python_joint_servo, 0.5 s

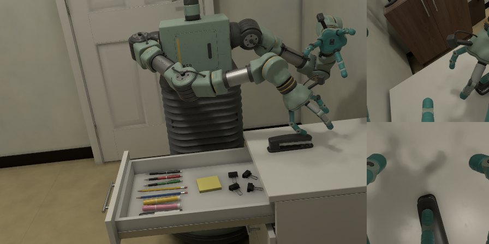R joints 74 -23 -71 59 87 -79 145, 470 353 197, 11 58 -81, 72 -60 -33, 103, tips 0 -62 147, 53 31 147, -48 27 146. L joints -18 53 61 137 -115 70 -102, 394 424 395, 94 -29 -17, -28 -96 8, 142, tips 0 82 147, 71 -41 147, -71 -41 147. Torso joints 86. Camera 1534 -40 711, -92 -3 -40, 2 99 -12
right.servo_j([1.291, -0.405, -1.244, 1.035, 1.525, -1.373, 2.524])
right.gripper.move(0.103)
right.move_thumb(0.000, -0.062, 0.147)
right.move_index(0.053, 0.031, 0.147)
right.move_middle(-0.048, 0.027, 0.146)
left.servo_j([-0.318, 0.921, 1.062, 2.393, -2.011, 1.230, -1.787])
left.gripper.move(0.142)
left.move_thumb(0.000, 0.082, 0.147)
left.move_index(0.071, -0.041, 0.147)
left.move_middle(-0.071, -0.041, 0.147)
torso.move(0.086)

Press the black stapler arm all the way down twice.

right.servo_j([1.340, -0.399, -1.218, 1.063, 1.565, -1.414, 2.562])
right.gripper.move(0.142)
right.move_thumb(0.000, -0.083, 0.146)
right.move_index(0.071, 0.041, 0.146)
right.move_middle(-0.083, 0.049, 0.140)
left.servo_j([-0.318, 0.922, 1.062, 2.394, -2.012, 1.231, -1.784])
